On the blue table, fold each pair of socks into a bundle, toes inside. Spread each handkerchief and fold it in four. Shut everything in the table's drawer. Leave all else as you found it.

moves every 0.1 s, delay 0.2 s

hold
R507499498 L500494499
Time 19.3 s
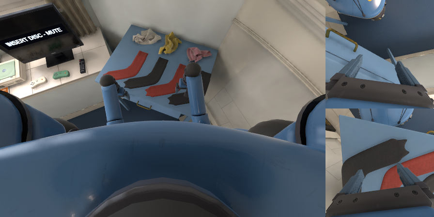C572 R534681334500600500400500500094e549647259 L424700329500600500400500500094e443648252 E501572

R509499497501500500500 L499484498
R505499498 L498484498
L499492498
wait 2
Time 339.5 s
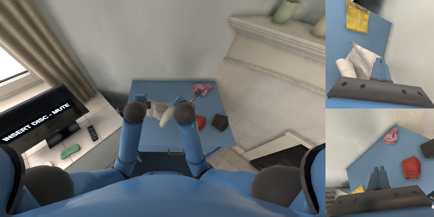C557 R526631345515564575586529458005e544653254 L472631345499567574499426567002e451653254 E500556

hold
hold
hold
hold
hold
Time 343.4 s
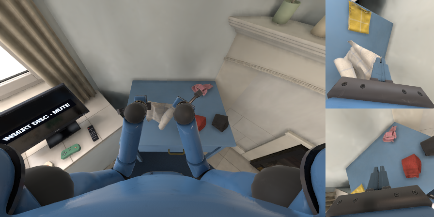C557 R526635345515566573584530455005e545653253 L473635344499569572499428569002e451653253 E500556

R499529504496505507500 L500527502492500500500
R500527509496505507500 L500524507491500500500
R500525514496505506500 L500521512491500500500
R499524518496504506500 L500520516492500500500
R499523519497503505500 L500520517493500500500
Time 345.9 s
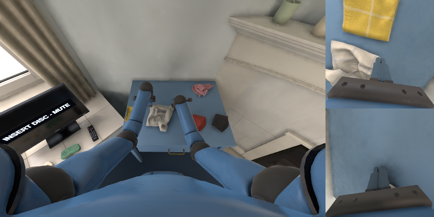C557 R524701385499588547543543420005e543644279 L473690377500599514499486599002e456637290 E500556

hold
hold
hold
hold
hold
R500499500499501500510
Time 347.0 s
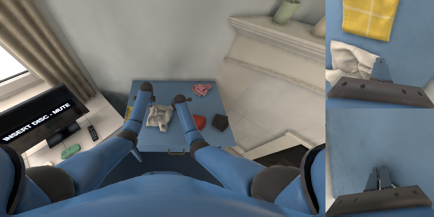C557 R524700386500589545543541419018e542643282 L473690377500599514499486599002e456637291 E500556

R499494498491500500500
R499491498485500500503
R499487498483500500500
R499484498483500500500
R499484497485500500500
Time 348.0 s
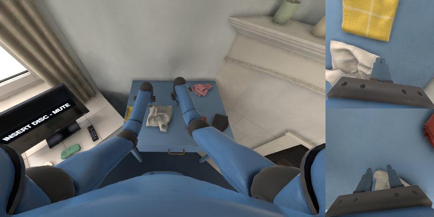C557 R523691384500600507543506410042e540628302 L473690377500599514499486599002e456637291 E500556

hold
hold
hold
hold
R499500500500504500500
R498501501500508500500
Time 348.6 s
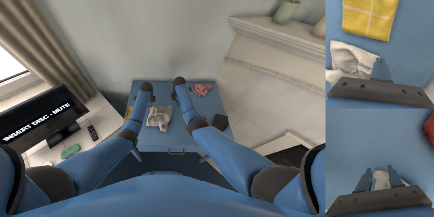C557 R523691384500600507543506410045e539628302 L473690377500599514499486599002e456637291 E500556

R498500501500509501500
R497500501500510501500
R497500501500512501500
R497500501500513501497
R497501501500513501500
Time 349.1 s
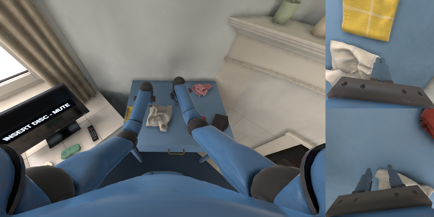C557 R522691385500600507528506404045e539628302 L473690377500599514499486599002e456637291 E500556

R496501501501513501500
R496501501501514501500
R496501501500515501500
R496500501500516501500
R496500501500517501500
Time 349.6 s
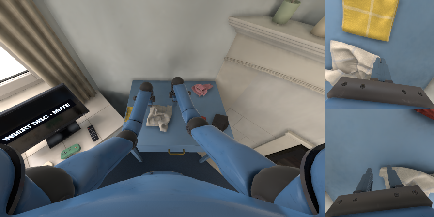C557 R520692385500600507502507400042e538627303 L473690377500599514499486599002e456637291 E500556

R496501501500517502500
R496501502501517502500
R496501502501518501500
R496501502500518501500
R496501501500518502500
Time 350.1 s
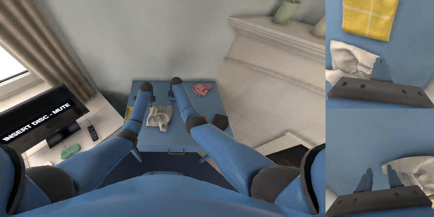C557 R518692386500600508470508405042e537626304 L473690377500599514499486599002e456637291 E500556

R496501501500519502500
R496501501500519501500
R496501501501518501500
R495501501501517501500
R495502501500516502497
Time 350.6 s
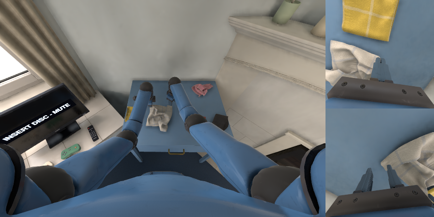C557 R516693387500600508438506422042e536624305 L473690377500599514499486599002e456637291 E500556

R495502501500516502497
R496503501500516501497
R496503501500517501500
R495503501500518502500
R495504501500518502500
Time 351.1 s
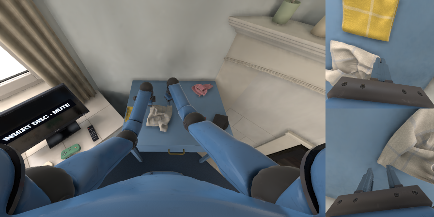C557 R513695388500600508417505445039e534622307 L473690377500599514499486599002e456637291 E500556

R495504501500518502500
R495505501500517502500
R495504501500516501500
R496503501500515501500
R496503500500514501500
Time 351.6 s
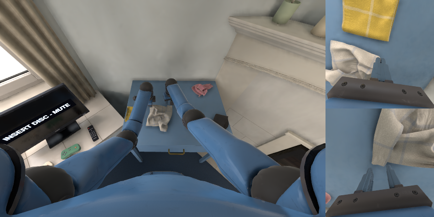C557 R510697388500600508403502476039e532619309 L473690377500599514499486599002e456637291 E500556

R497503500500512501500
R497502501501509501500
R499501500500505501500
hold
hold
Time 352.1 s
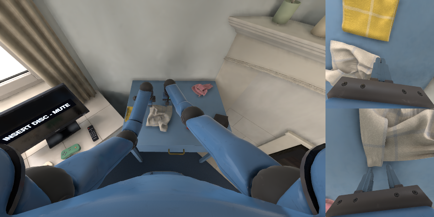C557 R509699389500600509400500498039e531616311 L473690377500599514499486599002e456637291 E500556

hold
R499503499
R499507498
R499508498501500500500
R500507498
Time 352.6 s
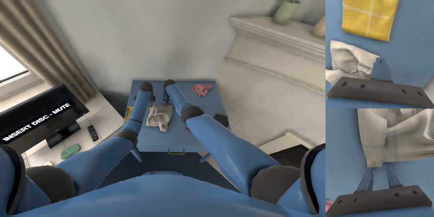C557 R508700388500600508400500499039e531615311 L473690377500599514499486599002e456637291 E500556

R500504499
hold
hold
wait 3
R500501500
R500502500500500500493
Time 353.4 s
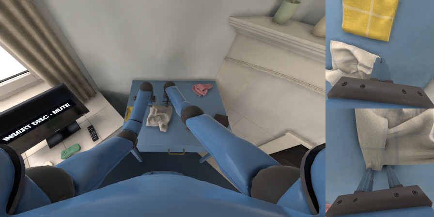C557 R508702388500600509400500499039e531615311 L473690377500599514499486599002e456637291 E500556

R500502500
R502503499500500500490
R503503500500500500490
R503504499500500500490
R503504499
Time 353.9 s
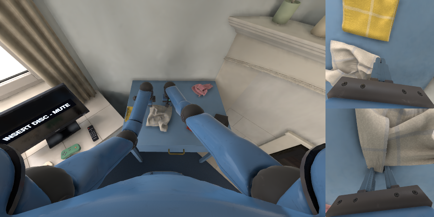C557 R509703388500600509400500499028e530614312 L473690377500599514499486599002e456637291 E500556

R502503499500500500494
R503503499
R503504499500500500487
R503504499
R503504498
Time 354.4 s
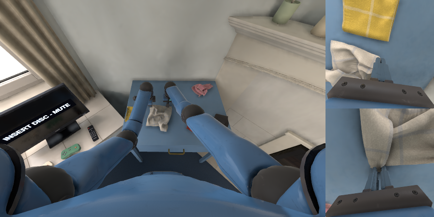C557 R510703388500600509400500499008e531614312 L473690377500599514499486599002e456637291 E500556

hold
R503505499
hold
R502505498
R501504498
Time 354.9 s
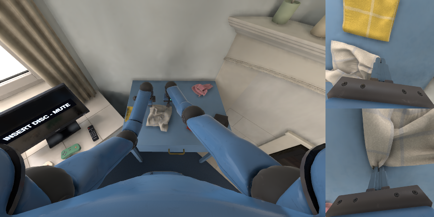C557 R511702389500600510400500499002e532616312 L474690377500599514499486599002e456637291 E500556

hold
R501504499
R501504499
hold
hold
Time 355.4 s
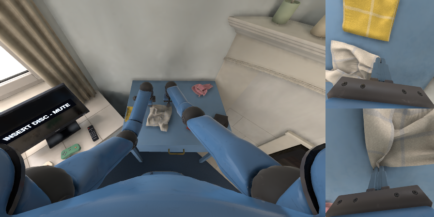C557 R511703388500600510400500499002e532616311 L473690377500599514499486599002e456637291 E500556

hold
hold
hold
R504495497500499503500 L500496499501500500500
R507488494501498507500 L499491498502500500500
R510482491502497509500 L499488495503500500500
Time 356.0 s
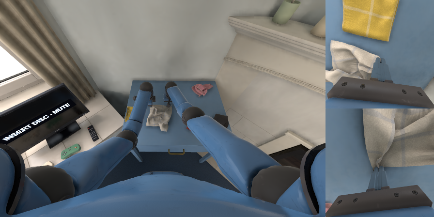C557 R511702388500600510400500499002e532617311 L473690377500599514499486599002e456637291 E500556

R513475489503496512500 L499484494504500500500
R514470487504495513500 L499481493505500500500
R512469485504495512500 L498480492505500500500
R509469485505493511500 L498480492506500500500
R507470485509489509500 L498480492508500500500
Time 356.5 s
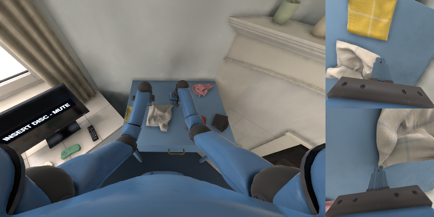C557 R517690383479597514402480491002e542633297 L473681374500598522499478598002e455640286 E500556

R507471485511488506500 L499479492509500500500
R506471484511488505500 L499478490508500500500
R506471483510489505500 L499478489508500500500
R506472483510489505500 L499478489508500500500
R505472484510489505500 L499477488507500500500
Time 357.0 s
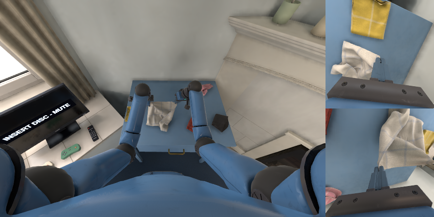C557 R521674375463589525410471468002e549642285 L472670369500593536499464593002e454645277 E500556

R505472483510489505500 L499477487507499500500
R505472483510489505500 L499477487507499500500
R506471483510489505500 L499476487508500500500
R505471482511490504500 L499475486509500501500
R504470481513490503500 L499473485509500500500
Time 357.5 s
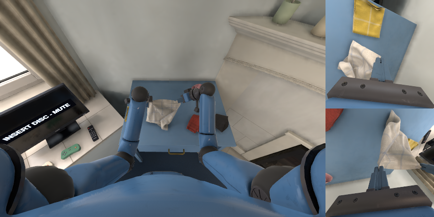C557 R524658365449580532421472445002e553647276 L471657362500587549499451587002e453648269 E500556

R504469480514491502500 L499472483509500500500
R503468478515491502500 L498470482510500500500
R502469478515491502500 L498470481511500500500
R501470479515491502500 L499471482510500500500
R501473481514492502500 L499474484509500500500
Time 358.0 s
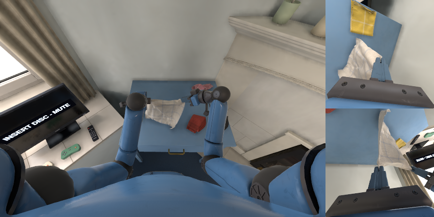C557 R527641354439567542434485427002e555650267 L471641353499577564499436577002e452651261 E500556

R501478485511493502500 L499478487507500500500
R500484490507495501500 L499485491505500500500
R500493495 L499494496
R499499499501499500500
L500500501
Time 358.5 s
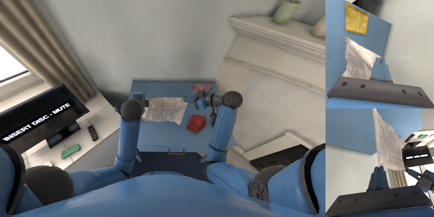C557 R527629346432557547443499418002e556651262 L470630346500567574499426567002e451652256 E500556

hold
hold
hold
hold
hold
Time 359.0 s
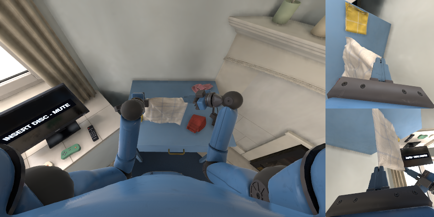C557 R527630346432556546444500417002e557651262 L470630346499567574499426567002e451652256 E500556

hold
hold
hold
hold
hold
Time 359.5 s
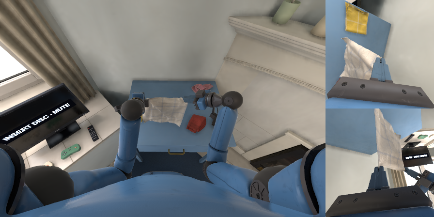C557 R527630346432556546444500417002e557651262 L470630346500567574499426567002e451652256 E500556

hold
hold
hold
hold
hold
